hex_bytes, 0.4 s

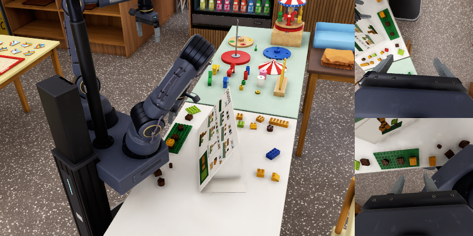R -63 927 1304, -20 98 8, -35 0 -94, 52. L -167 661 1594, 0 100 0, -72 0 69, 110. Base. Camera 1118, -3 58 81, 100 5 0

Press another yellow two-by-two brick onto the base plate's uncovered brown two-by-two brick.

9FC8593C2800800800874800800800800800800000800800800
